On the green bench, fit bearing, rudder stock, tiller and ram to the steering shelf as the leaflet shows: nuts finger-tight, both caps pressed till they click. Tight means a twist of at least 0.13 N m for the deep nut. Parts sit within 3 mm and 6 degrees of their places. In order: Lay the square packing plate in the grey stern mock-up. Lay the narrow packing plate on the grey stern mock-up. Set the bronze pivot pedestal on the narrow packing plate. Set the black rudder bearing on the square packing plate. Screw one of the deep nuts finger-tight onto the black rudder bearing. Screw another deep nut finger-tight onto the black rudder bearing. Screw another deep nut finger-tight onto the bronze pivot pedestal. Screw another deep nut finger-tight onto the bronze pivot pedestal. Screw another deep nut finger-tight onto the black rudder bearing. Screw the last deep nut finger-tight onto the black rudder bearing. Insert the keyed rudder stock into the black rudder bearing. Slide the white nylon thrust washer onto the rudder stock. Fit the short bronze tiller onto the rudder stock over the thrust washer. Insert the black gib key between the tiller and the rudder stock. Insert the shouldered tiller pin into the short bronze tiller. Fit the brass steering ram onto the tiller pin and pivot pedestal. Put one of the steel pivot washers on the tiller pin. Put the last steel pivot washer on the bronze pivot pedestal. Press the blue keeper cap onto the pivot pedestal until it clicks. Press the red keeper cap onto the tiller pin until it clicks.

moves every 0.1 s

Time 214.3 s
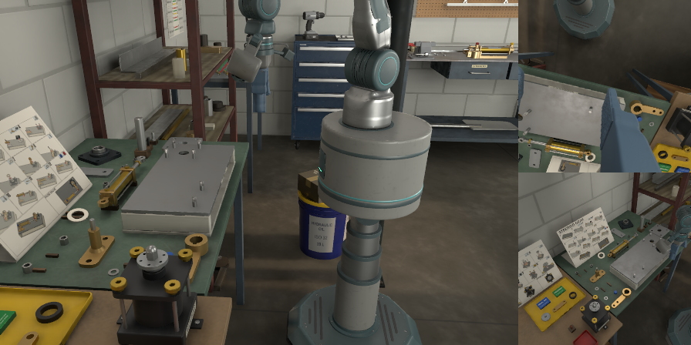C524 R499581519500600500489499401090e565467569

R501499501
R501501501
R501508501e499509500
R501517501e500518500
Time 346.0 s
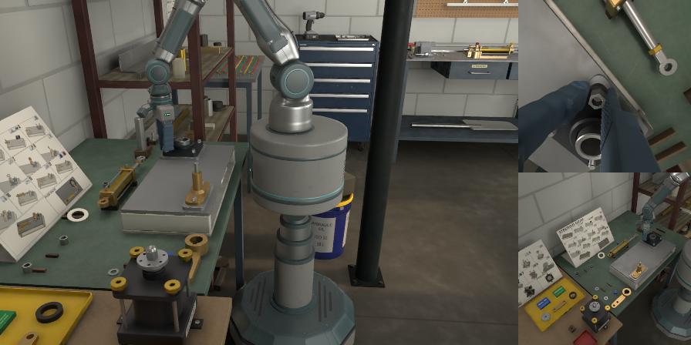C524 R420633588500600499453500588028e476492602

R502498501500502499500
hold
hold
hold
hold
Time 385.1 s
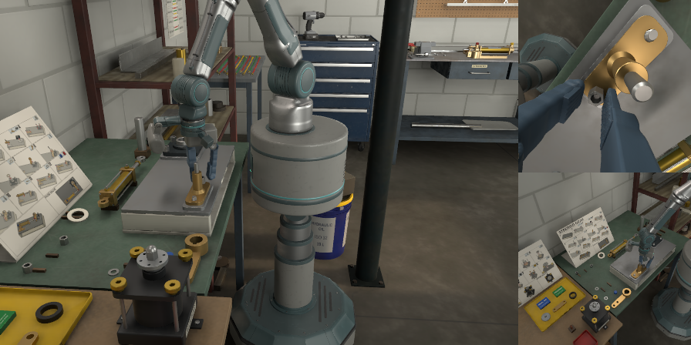C524 R456633524500600501410500457028e493494571

R504498495499447500500
R505499496499447500500
R506498498499447500500
R507498499499447499500
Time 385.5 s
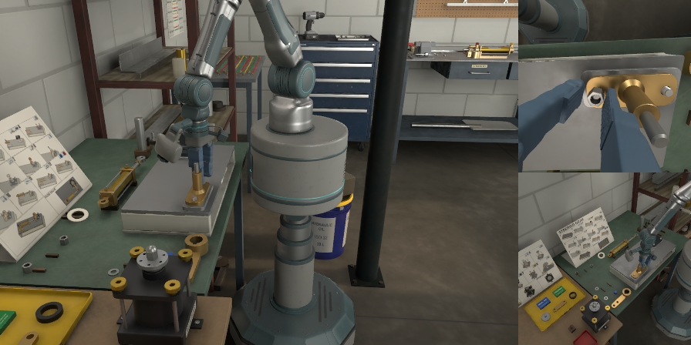C524 R458633522499600500459500409028e494494570

R507499500500447499500
R507499501500447500500
R507499502499447499500
R506500504499447499500
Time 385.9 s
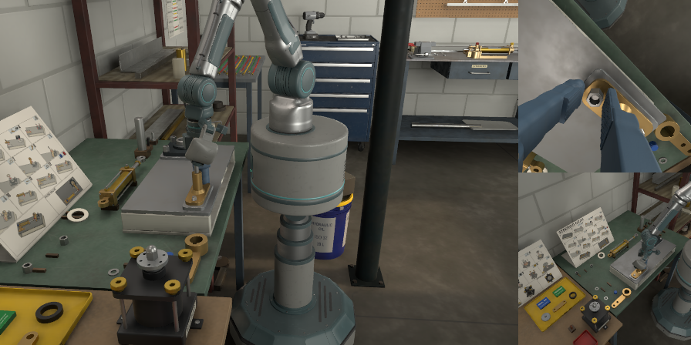C524 R460633522500600499547499412028e495493570

R505502505500447499500
R504502506500447500500
R502500506500451500472
R500499504500469500500
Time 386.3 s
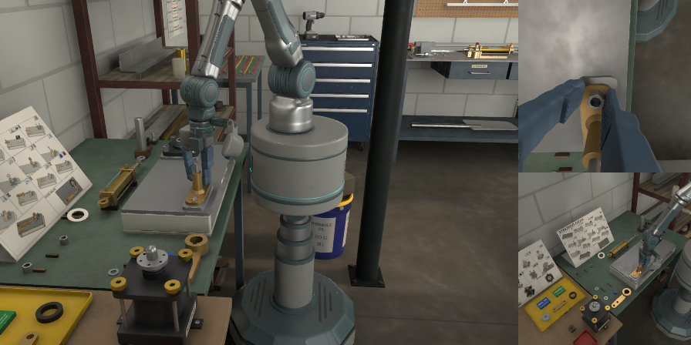C524 R461634524500600500594500467022e495493571

hold
hold
R501499500500504500500
R501499499500523500500
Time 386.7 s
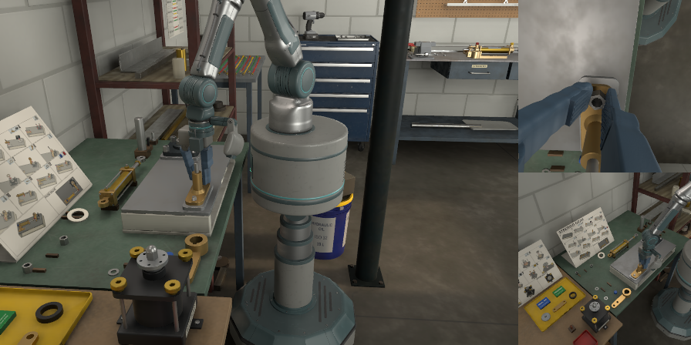C524 R461634524501600500594499465018e495493571

R500499498500543501500
R498499498500552501500
R498499498500553501500
R497499499501553501500
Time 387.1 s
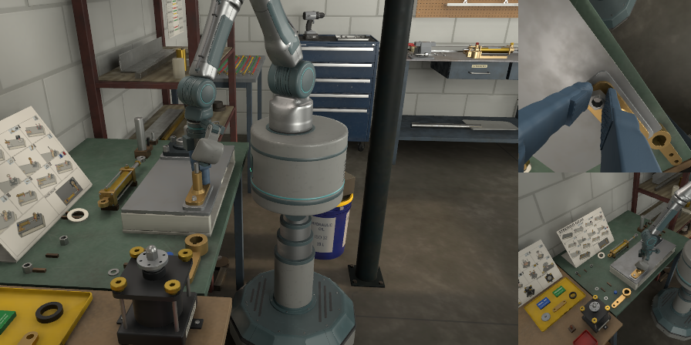C524 R460634523501600499542499409018e494493570

R496499500501553501500
R496499501501553501500
R496499502501553501500
R496499503501553501500
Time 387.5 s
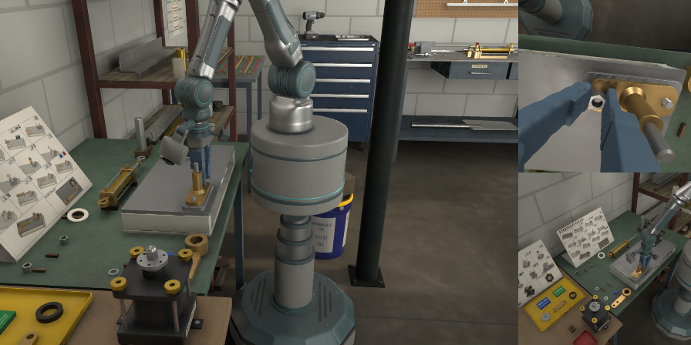C524 R458634522500600499473499404018e494494570

R497499504502553501500
R497499505502553501500
R498499506502553500500
R499499507502553499500
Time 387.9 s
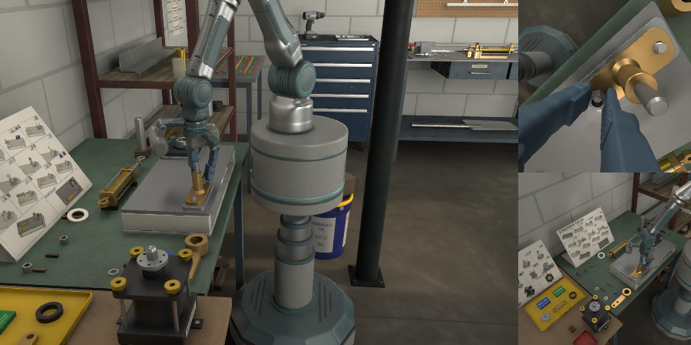C524 R457634523499600498408499462018e493494571

R500499507502553500500
R501499508502553500500
R502499507502549499510
R501499506502530499500
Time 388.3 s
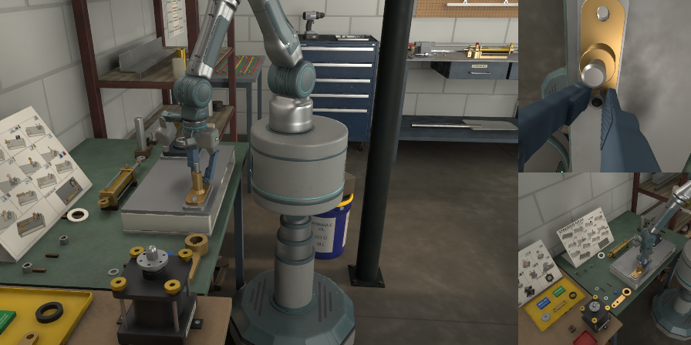C524 R456634526499600499406500534025e493494571

R501498505501511499500
hold
hold
R501499500
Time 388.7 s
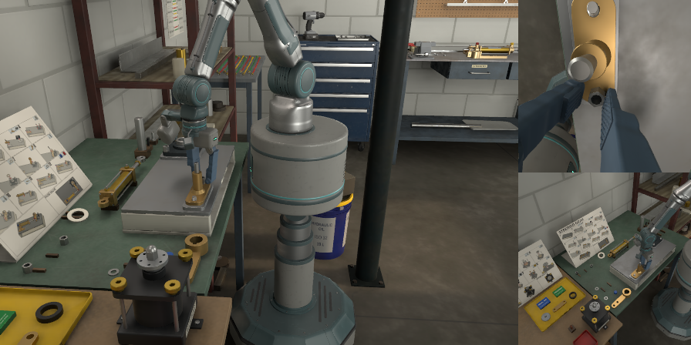C524 R456634526500600500408500538028e493494571

hold
hold
hold
R499498499500477500500
R498498496500455500500
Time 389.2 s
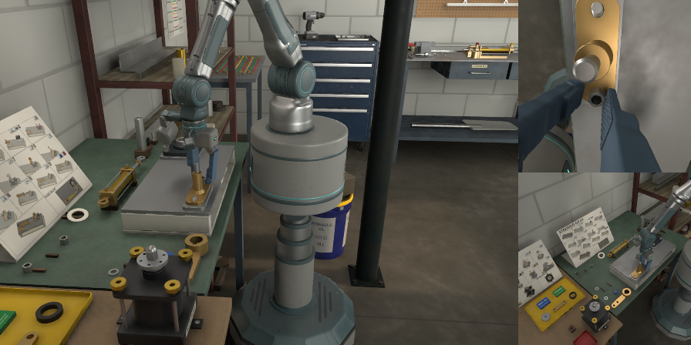C524 R456634526500600500403500525028e493494571

R500497495500447500500
R502495496500447500500
R503495496499447500500
R504498496499447499500
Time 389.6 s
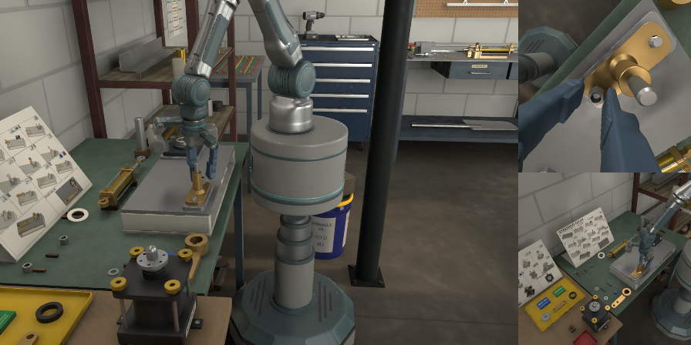C524 R456632523499600500415500448028e493494571

R505499496499446499500
R506499497499446500500
R507498499499447500500
R507498500500447500500
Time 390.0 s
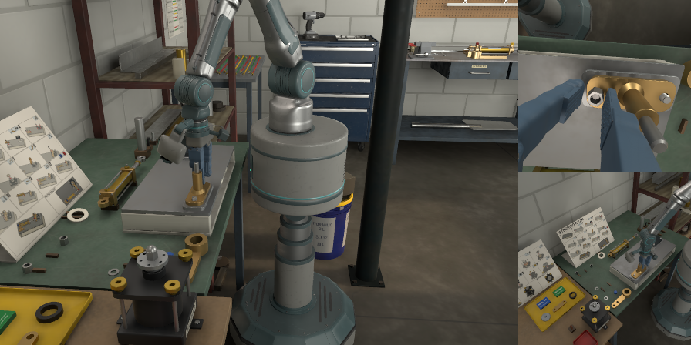C524 R458633522500600500470500405028e494494570

R507499501500447499500
R507499502500447499500
R506501504499447499500
R505502505499447499500
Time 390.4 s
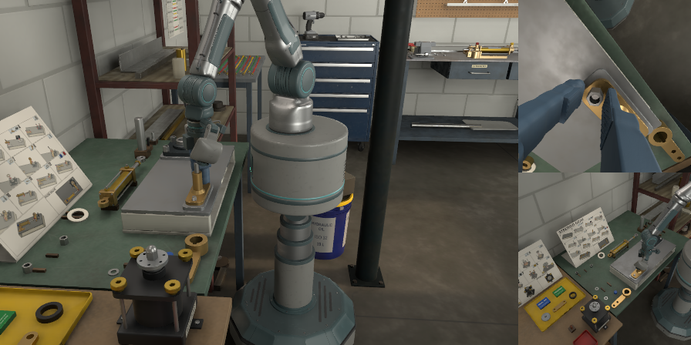C524 R461633522500600500557500418028e495493570

R503502506500447500500
R501501506500451500472
R501500504500470500500
R501499502500489500500
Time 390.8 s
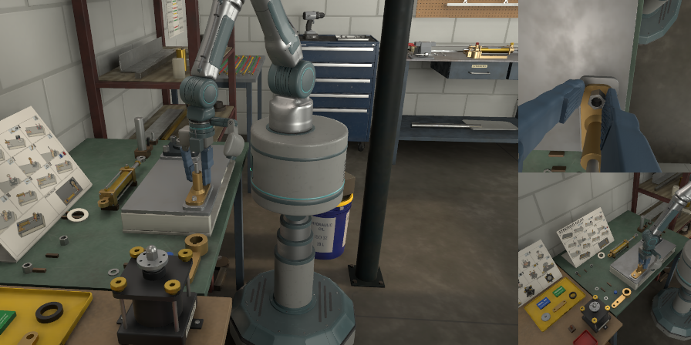C524 R461634524500600500595500470027e495493570

hold
hold
R502498501500501500500
R502498501500504500500
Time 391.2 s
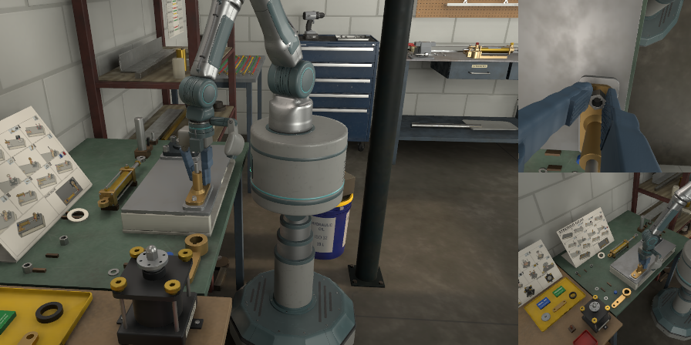C524 R461634524501600500596499472018e495493570

R501498500500523501500
R500499498500543501500
R499499498500552501500
R498499498501554501500
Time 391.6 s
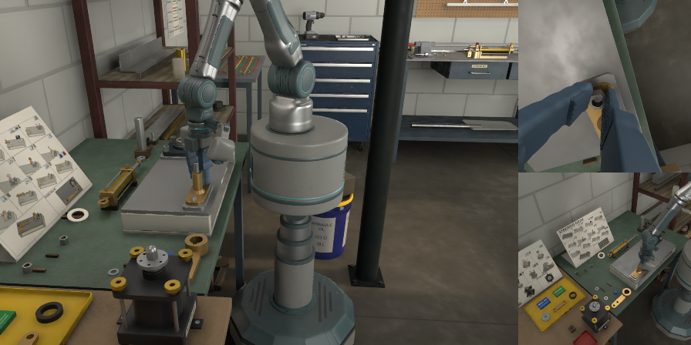C524 R460634523501600499569499427018e494494570

R497499499501554501500
R497499500501554501500
R497499501501554501500
R497499502501553501500
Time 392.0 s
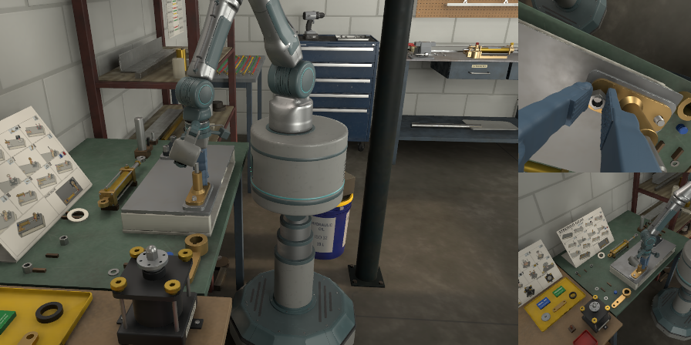C524 R459634522501600499493499400018e494494570

R497498503501553501500
R497498504502553501500
R498498505502553501500
R498498506502553501500
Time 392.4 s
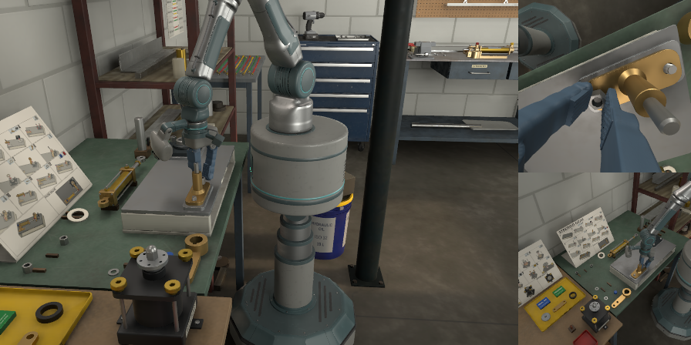C524 R457634523500600498423499436018e493494570

R499499506502553500500
R500499507502553500500
R501499507502553500500
R502499507502549499510
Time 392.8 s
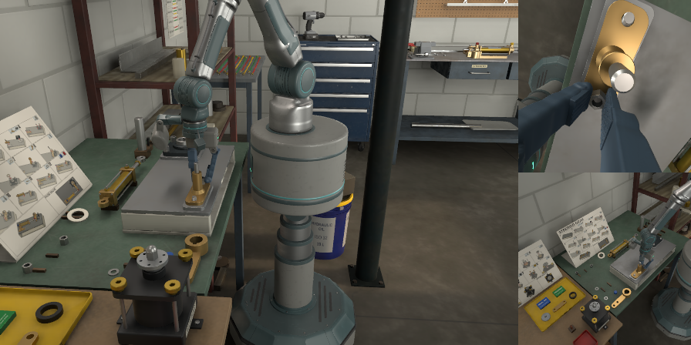C524 R456634525499600499401499512018e493494571

R502498505502530499500
R502498504502510499500
R502498502501501499500
R501499500500496500500
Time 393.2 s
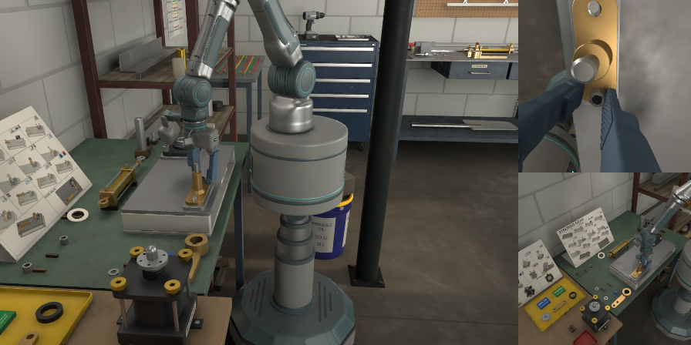C524 R457634526500600500408500538028e493494571

R499498498500476500500
R497496497500455500500
R499495496500446500500
R502495496500445500500
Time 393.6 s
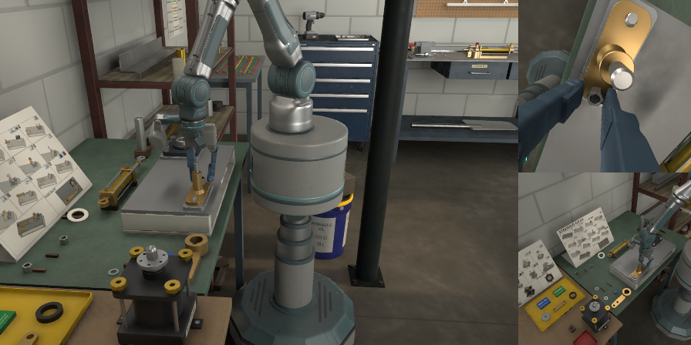C524 R456633525500600500401500484028e493494571

R503496495499445499500
R504498495499445499500
R505501496499445500500
R507502498500445500500
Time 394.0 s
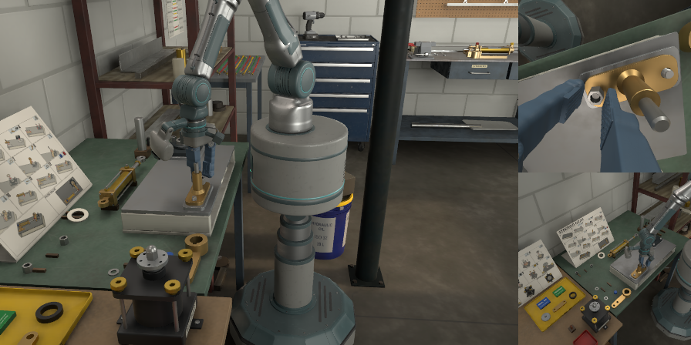C524 R457633522500600500446500416028e493494570

R507502501500445500500
R506502503499449499472
R504501503499468499500
R503500503
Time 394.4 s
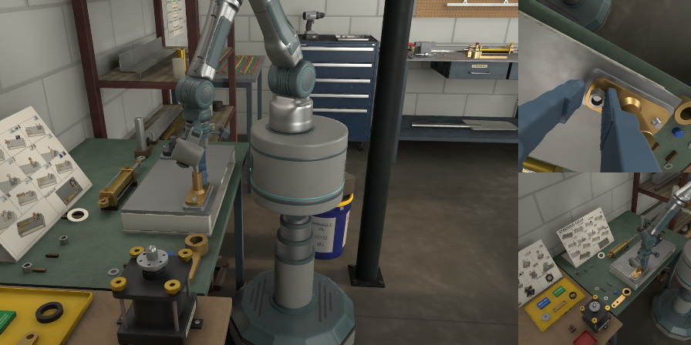C524 R459634522500600499513499401020e494494569

R502500503500499500500
hold
hold
hold
hold
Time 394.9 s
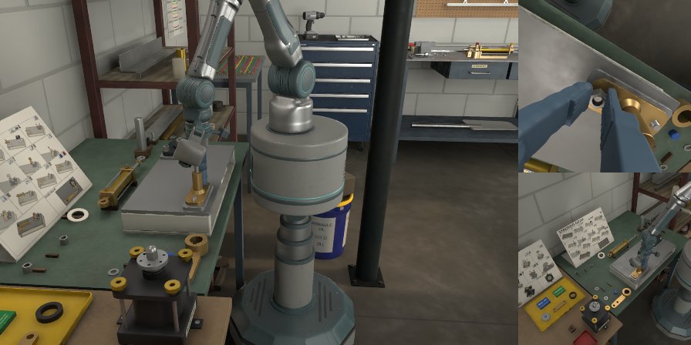C524 R459634522500600498514498401018e494494570

R500499502501523500500
R498499502502545500500
R498499503502552500500
R498499503501552500500
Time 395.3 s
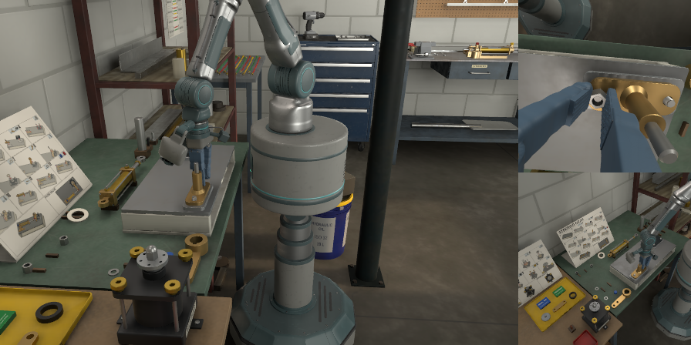C524 R458634523500600499463499407018e493494570

R498499504501552500500
R499499505501552500500
R499499505501551500500
R500499505502548500500
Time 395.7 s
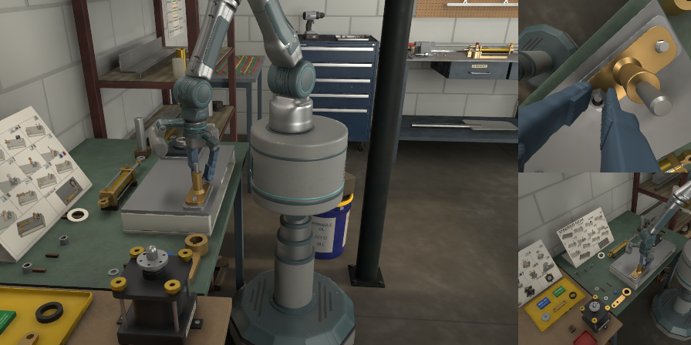C524 R457634524499600499408499461018e493494570

R501499504502530500500
R501499502501511500500
hold
hold
R501499502501501499510
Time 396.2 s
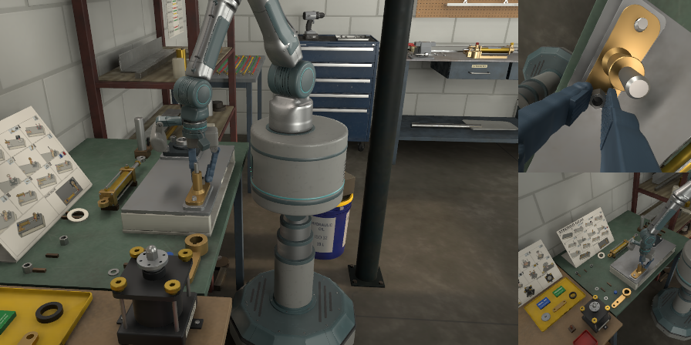C524 R456634524499600500401499486018e493494570

hold
R501498502
hold
R502498501500500500500
